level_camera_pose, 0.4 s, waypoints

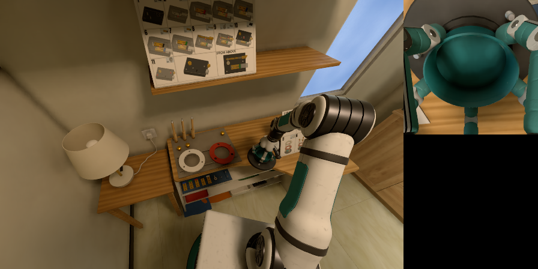R 386 762 505, 0 100 1, -67 0 74, 88, tips 0 -52 146, 50 -16 146, 31 42 146, -30 42 146, -50 -16 146. Camera 817, 0 75 66, 100 0 0
R597691376500600501433500574088t500500500i500500500m500500500r500500500l500500500

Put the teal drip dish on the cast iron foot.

R597691376500600501433500574073t500513498i482507496m487483496r513483495l517508496
